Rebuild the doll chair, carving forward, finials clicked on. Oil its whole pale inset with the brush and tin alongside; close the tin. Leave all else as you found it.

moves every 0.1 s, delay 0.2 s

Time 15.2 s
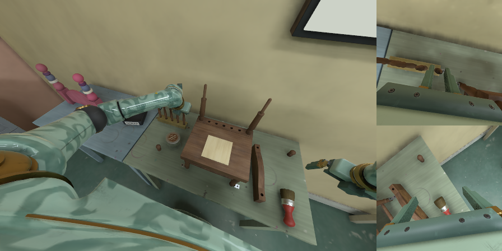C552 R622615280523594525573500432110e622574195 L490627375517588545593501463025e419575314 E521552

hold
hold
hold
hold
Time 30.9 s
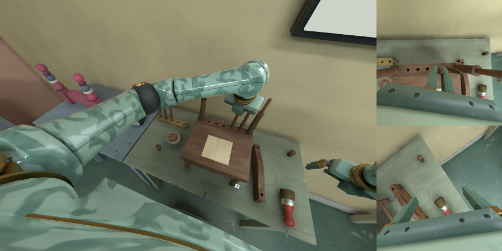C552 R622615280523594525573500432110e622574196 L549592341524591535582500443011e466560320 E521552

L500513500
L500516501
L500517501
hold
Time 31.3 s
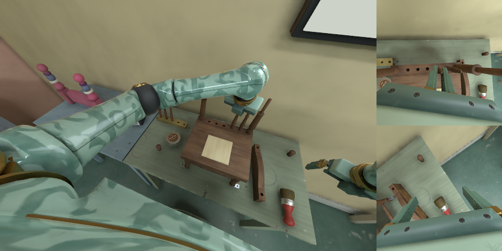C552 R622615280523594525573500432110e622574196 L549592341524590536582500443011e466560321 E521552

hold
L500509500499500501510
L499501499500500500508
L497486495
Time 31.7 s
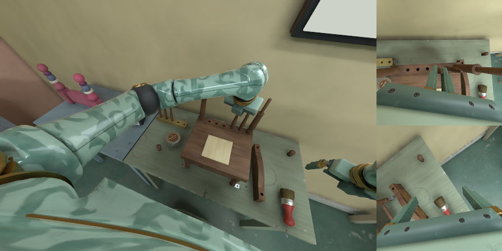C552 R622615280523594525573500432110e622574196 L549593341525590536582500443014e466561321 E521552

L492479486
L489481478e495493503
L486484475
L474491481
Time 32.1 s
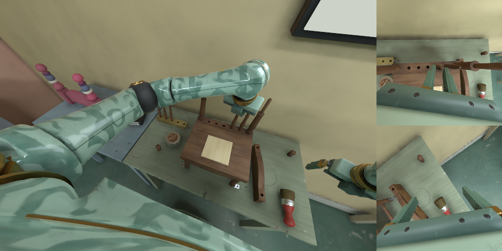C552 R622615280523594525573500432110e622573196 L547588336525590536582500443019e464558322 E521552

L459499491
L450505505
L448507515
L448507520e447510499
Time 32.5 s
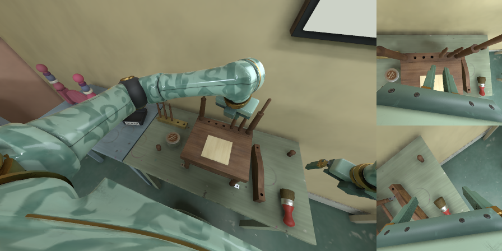C552 R622615280523594525573500432110e622574195 L534586330525590536582500443019e450557325 E521552

L449508520
L449509522
L450511524500498501506
L453515527499496501500
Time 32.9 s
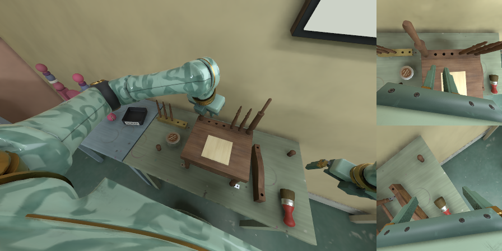C552 R622615280523594525573500432110e622573195 L513588338525590536582500443019e427561323 E521552

L458518530499493501500
L462522533499491501500
L466525535499490501500
L468527537499489501500
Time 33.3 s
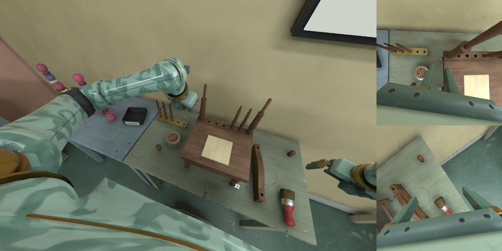C552 R622615280523594525573500432110e622573195 L493595350522590537586500449025e411563317 E521552

L470528537499488501500
L470529537499487501500
L472528536499487501500
L478526532499490501500
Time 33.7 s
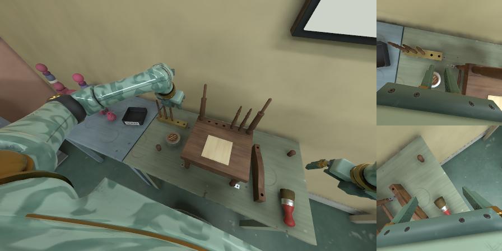C552 R622615280523594525573500432110e622573195 L480607366515592537593500464025e407566314 E521552

L484524525500493501500
L491523518500495500500
L497521513
L500520510
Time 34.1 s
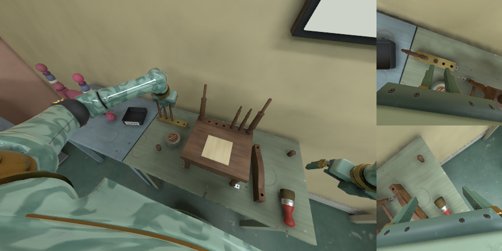C552 R622615280523594525573500432110e622573195 L470618379508592537597501476025e409569313 E521552

L501518507
L502511503
L501503501
hold
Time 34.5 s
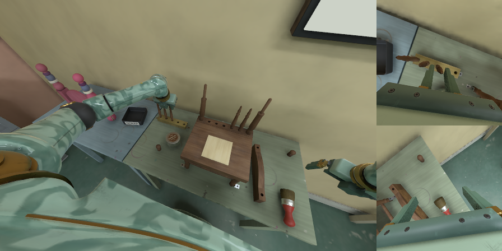C552 R622615280523594525573500432110e622573195 L470627383508593537597500478025e412572313 E521552

hold
L500499500500499500475
hold
hold
hold
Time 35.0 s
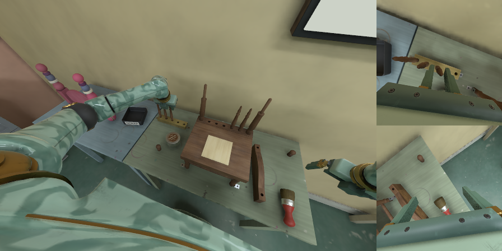C552 R622615280523594525573500432110e622573195 L470627383508592537598500478025e413572313 E521552

hold
hold
hold
hold
hold
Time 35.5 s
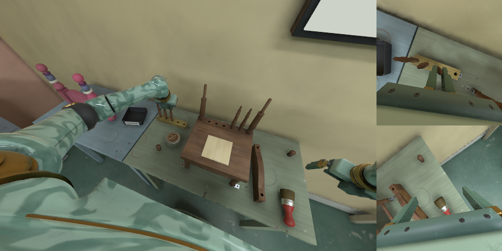C552 R622615280523594525573500432110e622574195 L470626383508592538598500478011e413572313 E521552

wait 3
L500491500
L500481500
L501471499
L502466496
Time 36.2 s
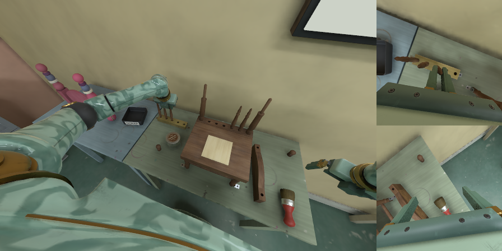C552 R622615280523594525573500432110e622573195 L470623383508592538598500478011e412570314 E521552

L505458493
L508453489
L510450487
L512449485500501500500
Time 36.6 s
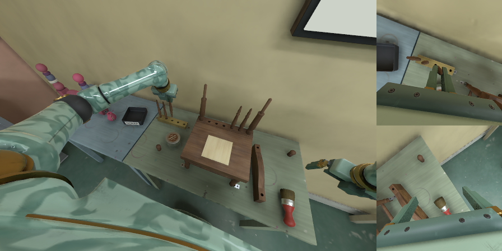C552 R622615280523594525573500432110e622573195 L473606380508592538598500478011e411564316 E521552

L516453481500502500500
L521458475499503501500
L528469468499504501500
L533479463500506500500
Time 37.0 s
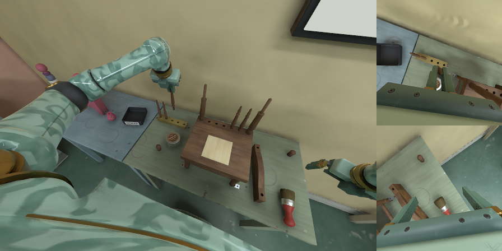C552 R622615280523594525573500432110e622574195 L479586372509592538597500476011e412555320 E521552

L536490460500507500500
L537496459499508500500e523499507
L538499460499508500500
L540500462499509500500
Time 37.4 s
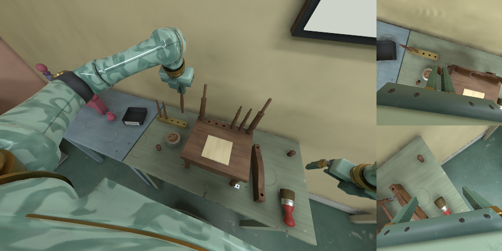C552 R622615280523594525573500432110e622574195 L494580356512592537594501467011e420552323 E521552

L543500467499510500500
L547500471499510499500
L550500476500510499500
L551499482500510499500e546506499
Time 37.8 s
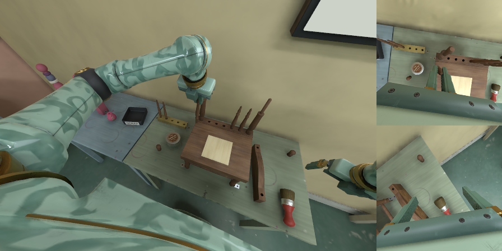C552 R622615280523594525573500432110e622574195 L513581342517593534589501454011e435552326 E521552

L550500494500509499500
L546502506500507499500
L535503514
L523503517
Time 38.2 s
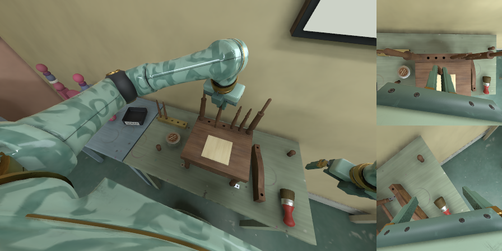C552 R622615280523594525573500432110e622574196 L534581339521593531582501443011e454554325 E521552

L512505512
L504507506
L500505502501500500500
L499502501
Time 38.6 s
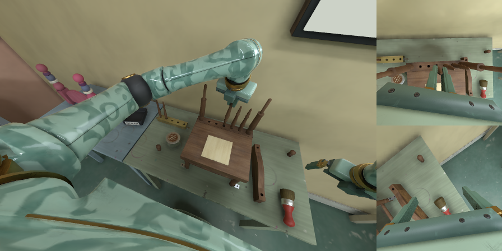C552 R622615280523594525573500432110e622574195 L541584344521593531582500443011e460555323 E521552

hold
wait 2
L499501499
L500503499
L501505500
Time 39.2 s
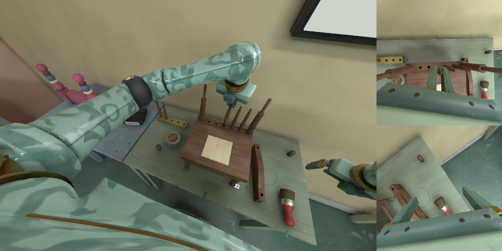C552 R622615280523594525573500432110e622574195 L541584344521593532582501442011e460556323 E521552

L500505500
L500505499
L500505499
L499506500
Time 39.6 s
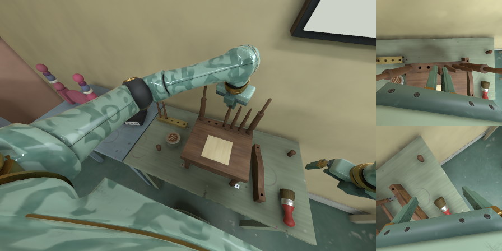C552 R622615280523594525573500432110e622574195 L541586344521592532582501442011e460557323 E521552

L499507500500501500500
L500507500
L500507500
L500507500
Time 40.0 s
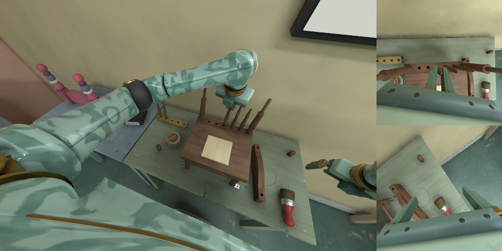C552 R622615280523594525573500432110e622574195 L541589344522592532581501442011e460559322 E521552

L499507500
L499507500
L499506500
L500506500
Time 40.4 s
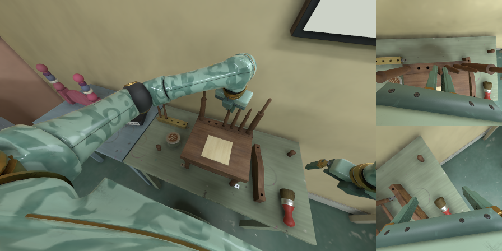C552 R622615280523594525573500432110e622574195 L541591344522592532581501442011e459561322 E521552

L500507500
L500509500
L500512500
L500514500
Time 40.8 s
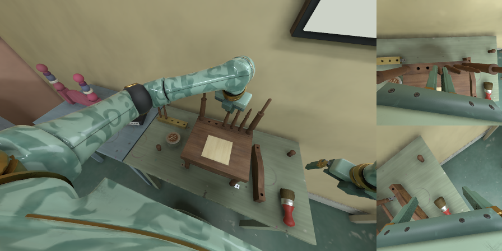C552 R622615280523594525573500432110e622574196 L541592344522592532581501442011e460561322 E521552

L500516501
L500518501
hold
hold
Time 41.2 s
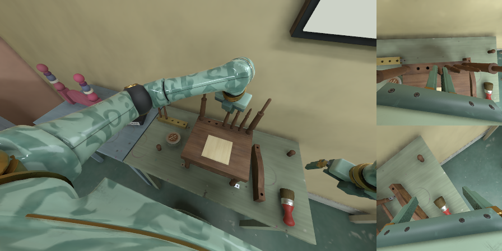C552 R622615280523594526573500432110e622574196 L541592344522592533581501442011e460562322 E521552

L499510500499500501510
L499501499500500500508
L498486495
L493479486
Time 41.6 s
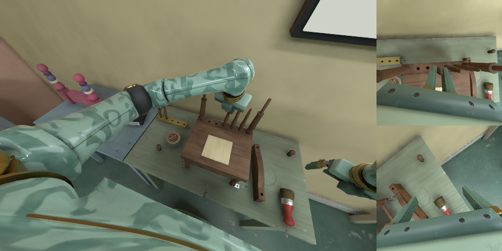C552 R622615280523594525573500432110e622574195 L540594343522592533581502442019e459562322 E521552

L489480478
L486484475e491491505
L473492481e479496505
L460500491e463501505
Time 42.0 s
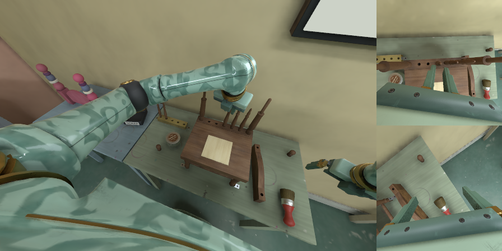C552 R622615280523594525573500432110e622574196 L538586337523591534581501442019e456558324 E521552

L451505504e453506502
L449508514e449509498
L449510520e448510493
L450511522499499501506e449509490
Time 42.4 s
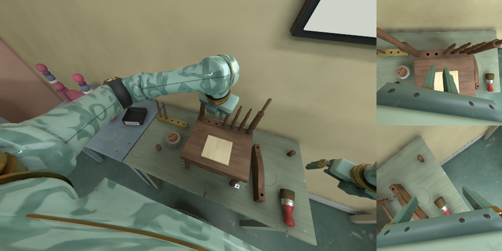C552 R622615280523594525573500432110e622573195 L521586335523591534581501442019e437560324 E521552

L451513524500497501500e453508487
L454515527500495500500e458508485
L457518529500492500500
L460520532500490500500
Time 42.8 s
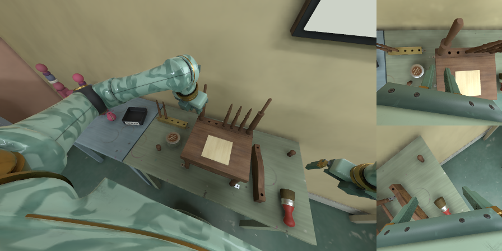C552 R622615280523594525573500432110e622574195 L500592344522591534583501444025e417564319 E521552

L463522534501489500500
L465524535501488500500
L465525536501487500500
L466525536501486500500
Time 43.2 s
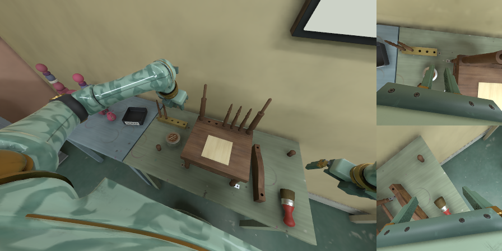C552 R622615280523594525573500432110e622574195 L483601358517591537590501456025e406566313 E521552

L466524536501486500500
L467524535501487500500
L473524530501490500500
L481522524501492499500
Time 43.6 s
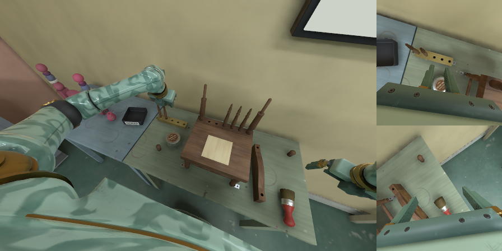C552 R622615280523594525573500432110e622574195 L468611374510591540597501475025e403568310 E521552

L489521518501495499500
L495520514500497500500
L500519511
L502517508
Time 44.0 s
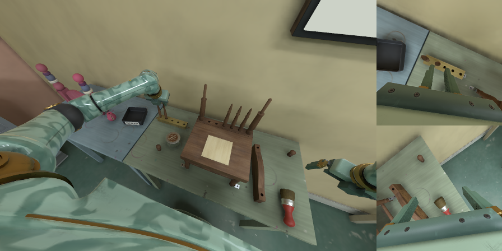C552 R622615280523594525573500432110e622574195 L460621384506591541599500485025e406571310 E521552

L501511504
hold
hold
L500499500501500500475
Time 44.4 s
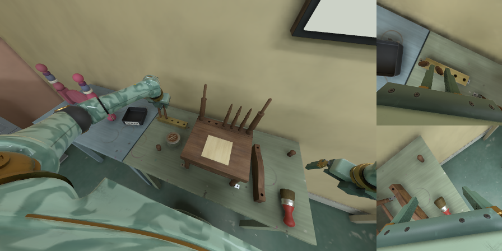C552 R622615280523594525573500432110e622574195 L460627387506591541599500486025e408573311 E521552

hold
hold
hold
hold
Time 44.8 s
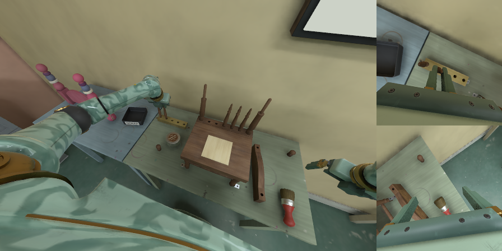C552 R622615280523594525573500432110e622574196 L460627387506591542599500486011e408573311 E521552

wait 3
L500492500
L500481500
L501471499
L503466496
L507459492
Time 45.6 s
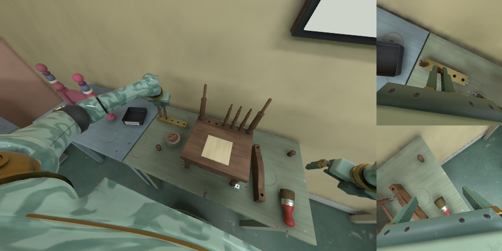C552 R622615280523594525573500432110e622574195 L460621387506591542599500486011e407570311 E521552

L511454488
L514451486
L515450485
L518453482
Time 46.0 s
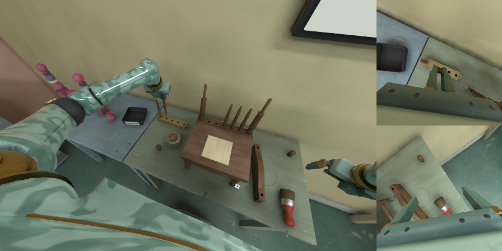C552 R622615280523594525573500432110e622574195 L464604383506591542599500486011e406564314 E521552

L523459478500501500500
L530468472500502500500
L535478466499503500500
L538489463499504500500
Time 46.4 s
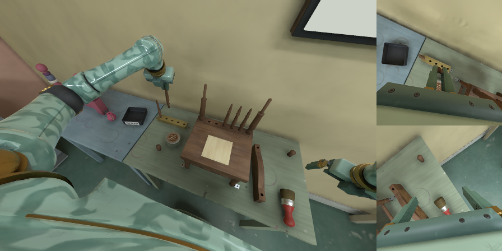C552 R622615280523594525573500432110e622574195 L473585375506590542599500485011e410557318 E521552

L539496463499504500500
L539499462500503500500
L540500462500503500500
L541500464499504500500e535498509
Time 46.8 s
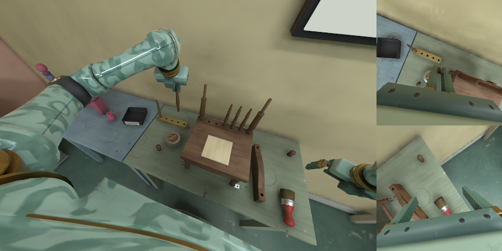C552 R622615280523594525573500432110e622574195 L489581360508591542598500480011e419554323 E521552

L543500467499506500500
L546500472500507500500
L548500479500507500500
L548501493500506500500
